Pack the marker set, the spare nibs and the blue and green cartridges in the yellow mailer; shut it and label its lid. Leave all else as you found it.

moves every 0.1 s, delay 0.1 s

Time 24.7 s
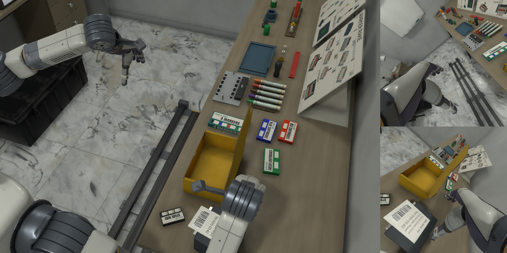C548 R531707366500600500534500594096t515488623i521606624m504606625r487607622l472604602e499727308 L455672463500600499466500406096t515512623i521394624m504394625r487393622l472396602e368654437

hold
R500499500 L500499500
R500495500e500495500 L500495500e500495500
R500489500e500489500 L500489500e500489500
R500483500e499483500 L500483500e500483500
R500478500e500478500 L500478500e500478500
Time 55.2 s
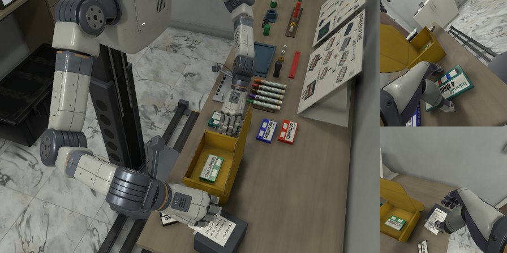C548 R504683357519585550594500465049t515515624i521579625m504579625r488580622l473582609e417677390 L534745476500600500538500592096t515510623i521396625m504394625r487394622l472395602e547672575

L500500500
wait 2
Lt500483501i500509501m500512500r500512500l500508504
hold
Lt500484501i500510501m500512500r500512500
Lt500489500i500513500m500512500r500512500l500502501
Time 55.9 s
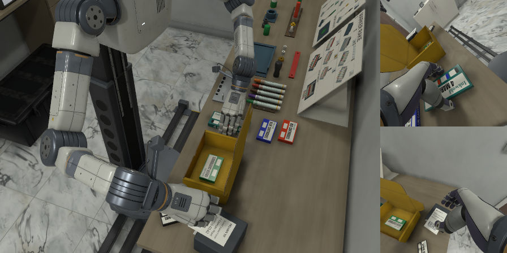C548 R504683357519585550594500465049t515515624i521579625m504579625r488580622l473582609e417677390 L534745476500600500538500592078t515497624i521403625m504405625r487404622l472402606e547672575

Li500513500m500512500r500512500l500503502
Lt500498500i500506500m500506500r500505500l500511503
Lt500492500i500498500m500498500r501500500l500508503
Lt500485500i500499501m500497500r501500500
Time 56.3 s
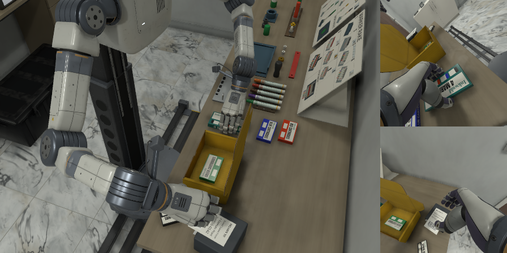C548 R504683357519585550594500465049t515515624i521579625m504579625r488580622l473582609e417677390 L534745475500600500538500592067t516495624i521413625m504413625r487413622l472410608e547672575

Lt500481499i500501501m500499500
Lt499485499i500505501m500503500r500501500
L500493500t499487499i500507500m500505500
L500481500
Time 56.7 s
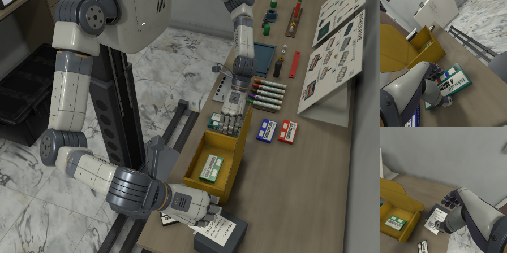C548 R504683357519585550594500465049t515515624i521579625m504579625r488580622l473582609e417677390 L534745476500600500538500592066t516490624i521409626m504409625r488410622l472411609e547672575

L498467497500498500500t499488499
L493457492500494500500
L485453485500488500500
L479453476500481500500
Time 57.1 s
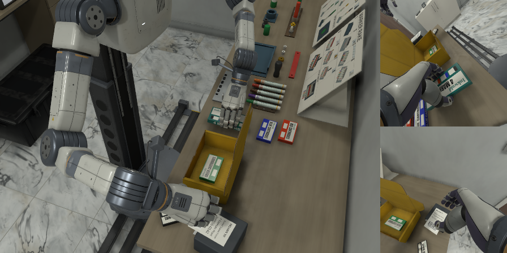C548 R504683357519585550594500465049t515515624i521579625m504579625r488580622l473582609e417677390 L533732474500600500534500594066t515490624i521409625m504410626r488410622l472412609e549669576

L476462469500475500500
L478474465500469500500
L483485464500466500500
L487493464500465500500
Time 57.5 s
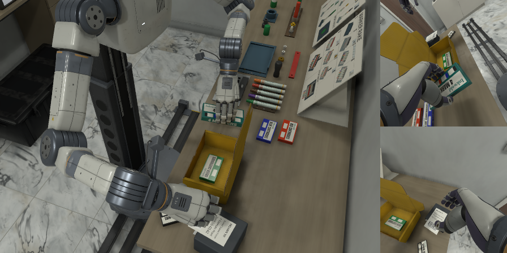C548 R504683357519585550594500465049t515515624i521579625m504579625r488580622l473582609e417677390 L524718462500600500499500600066t515490624i521409625m504409626r488412622l472412609e543680564

L489498465500465500500e470532454
L489501466500465500500e467528451
L489501466500465499500e465524449
L489501466500466499500
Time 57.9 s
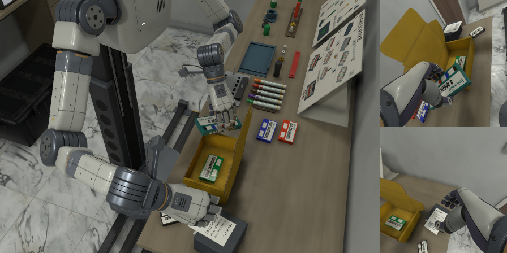C548 R504683357519585550594500465049t515515624i521579625m504579625r488580622l473582609e417677390 L521717450499600500459500591066t515490624i521409625m504409626r488412622l472412609e534689550

L489501465500465500500
L489502465500465500500
L491503463500467500500e471498443
L496506458500471499500e488484441
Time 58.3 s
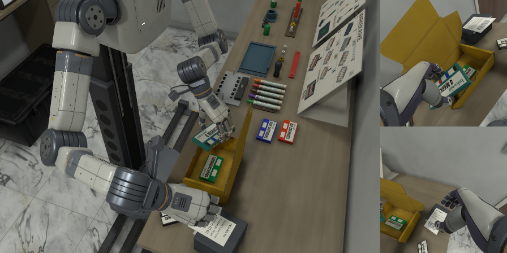C548 R504683357519585550594500465049t515515624i521579625m504579625r488580622l473582609e417677390 L517717437499600500422500562066t515490624i521409625m504409626r488412622l472412609e519695529

L503507459500478499500e503477447
L508508466500488499500e509477462
L508506479500495500500e510484479
L504503491
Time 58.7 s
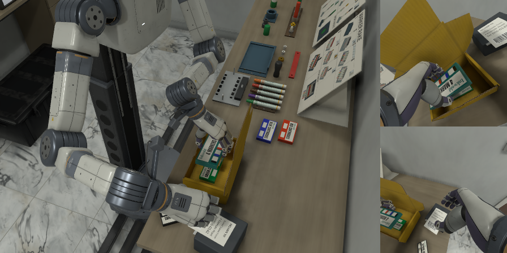C548 R504684356519585550594500465049t515515624i521579625m504579625r488580622l473582609e417677390 L517720421500600500406500535066t515490624i521409625m504409626r488412622l472412609e518687508

hold
Lt502488499i499507500m500505499r500502500
hold
L500502500
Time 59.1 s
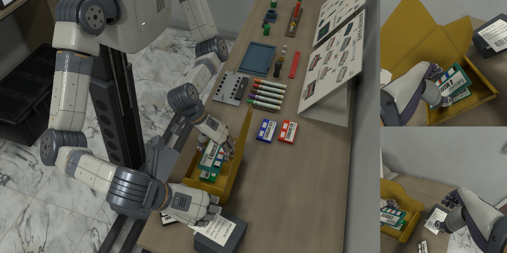C548 R504683357519585550594500465049t515515624i521579625m504579625r488580622l473582609e417677390 L517721420500600500406500535066t515490624i521409625m504410625r488412622l472412609e518686507

L500512500e507497500
L500525500e514493500
L501537500t499487499e518490498
L502542499e516488496
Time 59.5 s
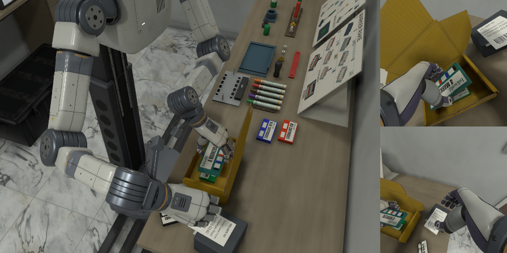C548 R504683357519585550594500465049t515515624i521579625m504579625r488580622l473582609e417677390 L517727419500600500406500535066t516490624i521409625m504410625r488413622l472412609e522684507

L507534498e514488495
L513520496e510490496
L520508493
L524503491
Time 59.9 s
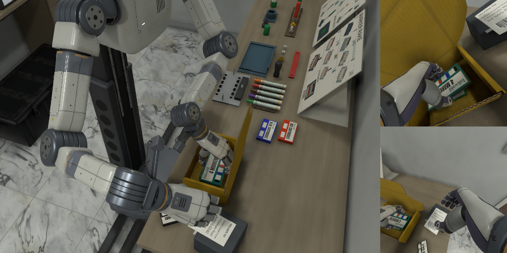C548 R504683357519585550594500465049t515515624i521579625m504579625r488580622l473582609e417677390 L521738418500600500406500535066t515490624i521409625m504410625r488412621l472412609e526680505

L528501489
L529500489
L528500489
L527500489e510486491
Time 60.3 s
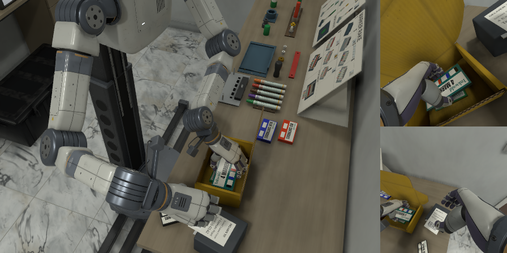C548 R504683357519585550594500465049t515515624i521579625m504579625r488580622l473582609e417677390 L530739415500600500406500535066t515490624i520410625m504410625r488411622l472412609e528678504

L528500489e512482489
L528500489e510484489
L524500490
L519500492
